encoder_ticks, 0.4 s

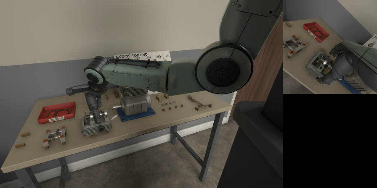R joints -70 5 83 -25 -60 44, 313 475 853, 0 0 -100, 84 55 0, 100, tips 19 -3 149, 27 116 150, 6 116 150, -16 116 146. Torso joints 815. Base. Camera -214 221 1218, 89 7 -45, 8 -100 -1
1249,2109,2995,1765,1365,2550,100,19,-3,149,27,116,150,6,116,150,-16,116,146,815,0,0,2048

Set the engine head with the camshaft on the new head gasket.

1248,2110,2970,1758,1388,2563,100,19,-3,149,27,115,150,6,116,150,-16,116,146,815,0,0,2048
